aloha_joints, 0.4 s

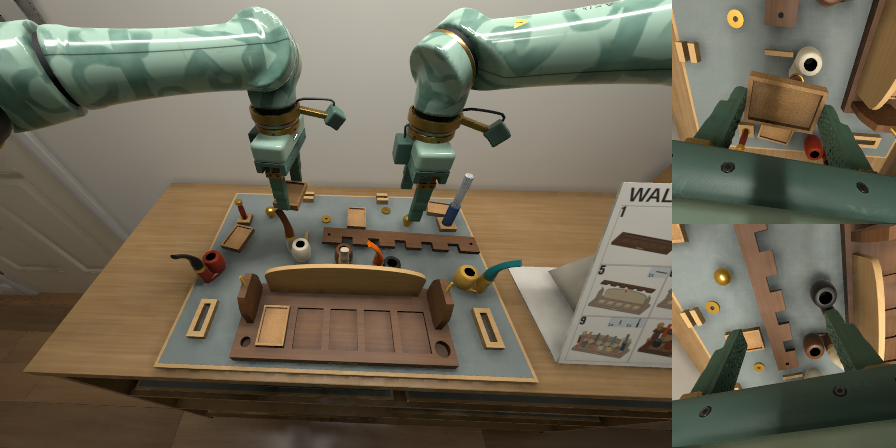R joints 131 25 -115 94 -93 93 -57, 528 -119 176, 0 0 -100, -100 1 0, 75. L joints 119 24 -99 88 137 -106 -2, 546 99 175, 2 0 -100, -99 14 -2, 67. Torso joints 232. Base. Camera 193 3 465, 68 2 -73, 3 -100 0
[2.075, 0.421, -1.735, 1.544, 2.399, -1.845, -0.035, 0.61, 2.280, 0.444, -2.007, 1.639, -1.620, 1.615, -0.992, 0.68, 0.232, 0.000, 0.000, 0.000]

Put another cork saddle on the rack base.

[2.158, 0.472, -1.754, 1.918, 2.396, -1.733, 0.265, 0.57, 2.126, 0.183, -2.008, 1.247, -1.615, 1.603, -1.078, 0.68, 0.232, 0.000, 0.000, 0.000]
